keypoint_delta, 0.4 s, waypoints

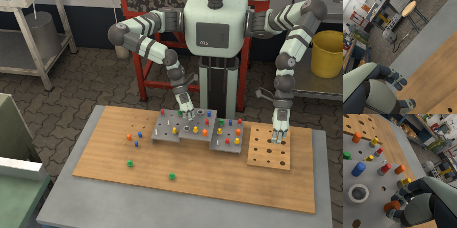R -8 1137 1104, 2 100 0, 28 -1 -96, 11, tips 12 27 105, 20 51 106, 5 50 106, -8 36 49. L 304 1050 896, -1 100 0, 14 0 99, 26, tips 12 -19 104, 20 -58 105, 5 -59 105, -8 -34 55. Base. Camera 2103, -5 71 70, 100 7 0

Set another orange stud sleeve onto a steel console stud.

R500499500499501504501501495t500497500i500504500m500504500r500499501 L501500500500501504498501495t500500500i500499500m500501500r500500500 B500500500
